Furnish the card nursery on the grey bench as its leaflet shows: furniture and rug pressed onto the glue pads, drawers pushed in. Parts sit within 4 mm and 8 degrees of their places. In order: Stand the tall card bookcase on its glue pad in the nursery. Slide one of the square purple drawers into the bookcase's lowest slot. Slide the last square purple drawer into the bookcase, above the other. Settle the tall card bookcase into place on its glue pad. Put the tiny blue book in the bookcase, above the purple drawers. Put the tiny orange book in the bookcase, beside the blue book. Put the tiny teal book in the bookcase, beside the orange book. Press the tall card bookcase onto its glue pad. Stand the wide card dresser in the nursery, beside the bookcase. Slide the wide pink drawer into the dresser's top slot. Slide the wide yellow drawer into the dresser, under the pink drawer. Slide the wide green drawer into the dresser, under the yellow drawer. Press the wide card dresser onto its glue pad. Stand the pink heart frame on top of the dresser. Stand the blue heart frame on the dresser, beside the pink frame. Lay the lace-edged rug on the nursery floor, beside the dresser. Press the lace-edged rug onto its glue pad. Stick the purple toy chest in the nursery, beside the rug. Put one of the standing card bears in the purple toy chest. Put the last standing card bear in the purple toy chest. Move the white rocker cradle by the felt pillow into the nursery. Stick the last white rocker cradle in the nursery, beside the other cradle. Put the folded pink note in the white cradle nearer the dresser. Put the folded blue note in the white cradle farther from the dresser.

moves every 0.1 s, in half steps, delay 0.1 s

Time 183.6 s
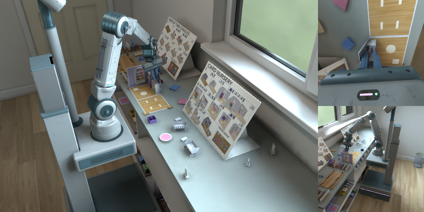C536 R488727637513599506409515461007e451618567

R498494499
R496480498
R496468498
R496464498
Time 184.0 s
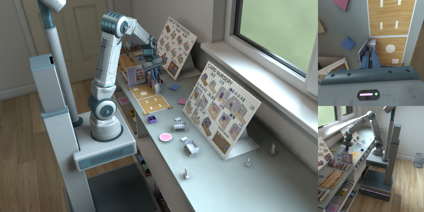C536 R488724637513599506409515461007e449617565

R496472498
hold
hold
hold
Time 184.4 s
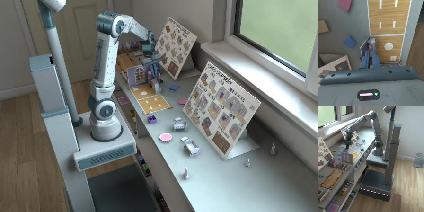C536 R487719636514599506409515461007e447617564

R500500500
R500496500498498499500
R500474500496482500500
R500450500493464501500
